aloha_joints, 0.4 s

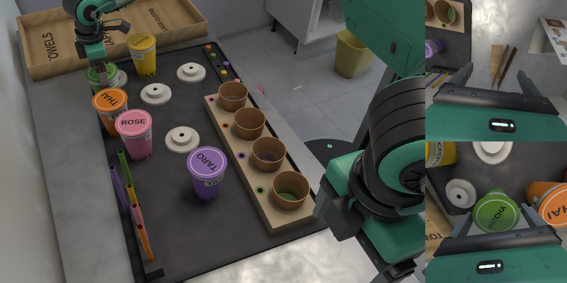R joints 80 29 -84 53 -98 85 -158, 777 -294 865, 1 0 -100, -3 100 0, 106. L joints 101 69 -83 99 97 -106 30, 547 452 1097, 0 0 -100, 1 100 0, 99. Torso joints 609. Camera 764 569 1516, -22 -61 -76, -94 35 -1
[1.759, 1.206, -1.448, 1.723, 1.689, -1.852, 0.530, 0.90, 1.396, 0.502, -1.471, 0.917, -1.706, 1.479, -2.761, 0.97, 0.609]

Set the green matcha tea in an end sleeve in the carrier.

[1.759, 1.207, -1.448, 1.723, 1.689, -1.852, 0.530, 0.90, 1.401, 0.502, -1.471, 0.919, -1.705, 1.487, -2.759, 0.77, 0.609]
